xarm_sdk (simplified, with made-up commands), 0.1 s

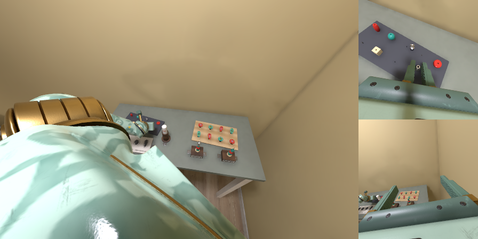R 355 -279 444, 75 66 -7, 66 -75 1, 110. L 277 557 43, 49 52 -70, 72 -69 -1, 17. Base. Head 45 50. Camera 74 55 685, 45 46 -77, 71 -70 0
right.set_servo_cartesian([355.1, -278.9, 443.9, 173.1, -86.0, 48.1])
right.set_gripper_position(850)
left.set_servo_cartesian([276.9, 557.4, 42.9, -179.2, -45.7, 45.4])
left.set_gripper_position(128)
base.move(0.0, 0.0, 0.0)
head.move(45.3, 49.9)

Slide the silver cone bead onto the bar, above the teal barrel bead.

right.set_servo_cartesian([355.1, -279.1, 443.9, 173.1, -86.0, 48.1])
left.set_servo_cartesian([280.3, 550.8, 83.1, -179.6, -45.7, 44.4])
left.set_gripper_position(2)
base.move(-0.1, 0.2, 0.0)
head.move(45.2, 49.9)
